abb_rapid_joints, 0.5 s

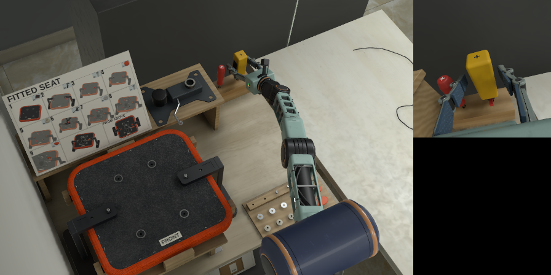R joints 27 91 2 29 100 25 66, 902 -296 177, 93 1 -37, 1 -100 1, 72. Torso joints 410. Base. Camera -265 526 1865, 46 -27 -84, -47 -88 3
MoveAbsJ [26.5,91.1,2.0,28.5,100.3,24.7,65.6], vmax, fine, tool0;
g_MoveTo 72.2;
Set_torso [409.9];
Set_base [0.0,0.0,0.0];

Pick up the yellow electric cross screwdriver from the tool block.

MoveAbsJ [26.5,91.3,1.6,27.9,99.7,24.7,66.6], vmax, fine, tool0;
g_MoveTo 27.5;
Set_base [0.1,-0.2,0.0];
